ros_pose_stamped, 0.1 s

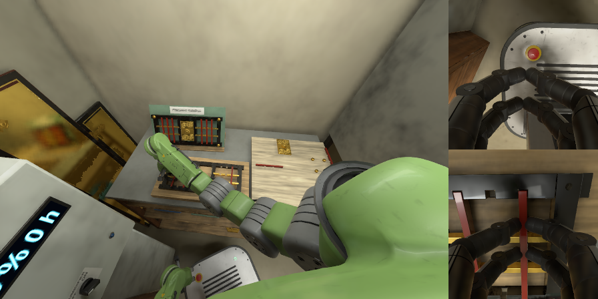R 558 62 810, 1 0 -100, 47 88 0, 1, tips 18 -8 146, 18 9 146, -18 9 146, -18 -8 146. L 159 157 492, 0 0 -100, 0 -100 0, 0, tips 18 9 146, 18 -4 146, -18 -6 146, -18 7 146. Base. Head -22 50. Camera 104 -28 1497, 59 -24 -77, -38 -92 0
right_pose: {position: {x: 0.5578, y: 0.0623, z: 0.8103}, orientation: {x: 0.243, y: 0.970, z: 0.000, w: 0.004}}
right_gripper: {position: 0.0012}
right_thumb: {thumb_x: 0.0184, thumb_y: -0.0081, thumb_z: 0.1457}
right_index: {index_x: 0.0184, index_y: 0.0091, index_z: 0.1460}
right_middle: {middle_x: -0.0184, middle_y: 0.0088, middle_z: 0.1458}
right_ring: {ring_x: -0.0184, ring_y: -0.0084, ring_z: 0.1458}
left_pose: {position: {x: 0.1590, y: 0.1574, z: 0.4918}, orientation: {x: 1.000, y: 0.000, z: -0.001, w: 0.000}}
left_gripper: {position: 0.0000}
left_thumb: {thumb_x: 0.0184, thumb_y: 0.0086, thumb_z: 0.1459}
left_index: {index_x: 0.0184, index_y: -0.0044, index_z: 0.1463}
left_middle: {middle_x: -0.0184, middle_y: -0.0064, middle_z: 0.1460}
left_ring: {ring_x: -0.0184, ring_y: 0.0067, ring_z: 0.1460}
base: {forward: 0.0000, left: 0.0000, turn_left: 0.000}
head: {pan: -0.391, tilt: 0.879}

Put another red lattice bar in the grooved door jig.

right_pose: {position: {x: 0.5582, y: 0.0620, z: 0.8057}, orientation: {x: 0.243, y: 0.970, z: -0.001, w: 0.001}}
right_gripper: {position: 0.0000}
right_thumb: {thumb_x: 0.0185, thumb_y: 0.0170, thumb_z: 0.1307}
right_index: {index_x: 0.0184, index_y: -0.0293, index_z: 0.1197}
right_middle: {middle_x: -0.0184, middle_y: -0.0284, middle_z: 0.1196}
right_ring: {ring_x: -0.0184, ring_y: 0.0288, ring_z: 0.1197}
left_pose: {position: {x: 0.1588, y: 0.1575, z: 0.4918}, orientation: {x: 1.000, y: 0.000, z: -0.001, w: 0.000}}
left_thumb: {thumb_x: 0.0184, thumb_y: 0.0057, thumb_z: 0.1446}
left_index: {index_x: 0.0184, index_y: -0.0007, index_z: 0.1448}
left_middle: {middle_x: -0.0184, middle_y: -0.0028, middle_z: 0.1445}
left_ring: {ring_x: -0.0184, ring_y: 0.0034, ring_z: 0.1441}
base: {forward: -0.0001, left: 0.0001, turn_left: 0.000}
